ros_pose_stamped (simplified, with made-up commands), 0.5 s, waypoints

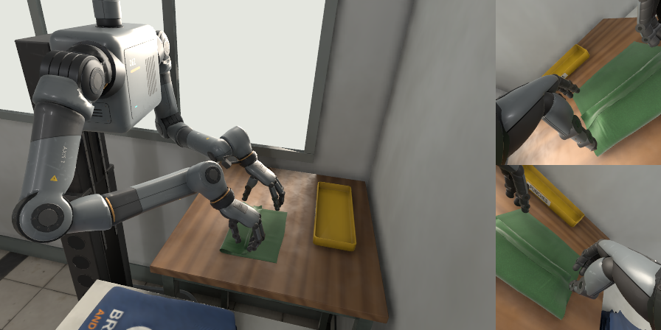R 444 -178 46, 0 -1 -100, 100 -6 0, 21, tips 17 28 124, 25 66 124, 6 65 124, -14 64 121. L 476 24 40, -1 0 -100, -98 21 1, 96, tips 17 10 123, 29 -103 124, 6 -104 125, -18 -103 122. Base. Camera 495 -880 651, -7 88 -47, 99 10 5
right_pose: {position: {x: 0.4443, y: -0.1785, z: 0.0459}, orientation: {x: 0.728, y: 0.686, z: -0.001, w: 0.004}}
right_gripper: {position: 0.0206}
right_thumb: {thumb_x: 0.0167, thumb_y: 0.0284, thumb_z: 0.1235}
right_index: {index_x: 0.0252, index_y: 0.0657, index_z: 0.1242}
right_middle: {middle_x: 0.0056, middle_y: 0.0654, middle_z: 0.1243}
right_ring: {ring_x: -0.0141, ring_y: 0.0640, ring_z: 0.1209}
left_pose: {position: {x: 0.4763, y: 0.0238, z: 0.0401}, orientation: {x: 0.629, y: -0.778, z: -0.003, w: 0.002}}
left_gripper: {position: 0.0960}
left_thumb: {thumb_x: 0.0170, thumb_y: 0.0104, thumb_z: 0.1226}
left_index: {index_x: 0.0288, index_y: -0.1033, index_z: 0.1242}
left_middle: {middle_x: 0.0056, middle_y: -0.1041, middle_z: 0.1247}
left_ring: {ring_x: -0.0176, ring_y: -0.1030, ring_z: 0.1219}
base: {forward: 0.0000, left: 0.0000, turn_left: 0.000}

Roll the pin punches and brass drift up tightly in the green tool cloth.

right_pose: {position: {x: 0.3984, y: -0.0902, z: 0.0578}, orientation: {x: 0.740, y: 0.667, z: -0.008, w: -0.082}}
right_gripper: {position: 0.0207}
right_thumb: {thumb_x: 0.0168, thumb_y: 0.0284, thumb_z: 0.1234}
right_index: {index_x: 0.0247, index_y: 0.0656, index_z: 0.1241}
right_middle: {middle_x: 0.0056, middle_y: 0.0657, middle_z: 0.1243}
right_ring: {ring_x: -0.0138, ring_y: 0.0656, ring_z: 0.1208}
left_pose: {position: {x: 0.5368, y: 0.0670, z: 0.0799}, orientation: {x: 0.628, y: -0.778, z: -0.004, w: 0.003}}
left_thumb: {thumb_x: 0.0171, thumb_y: 0.0114, thumb_z: 0.1223}
left_index: {index_x: 0.0290, index_y: -0.1039, index_z: 0.1239}
left_middle: {middle_x: 0.0056, middle_y: -0.1053, middle_z: 0.1247}
left_ring: {ring_x: -0.0178, ring_y: -0.1050, ring_z: 0.1210}
base: {forward: 0.0001, left: 0.0000, turn_left: -0.001}
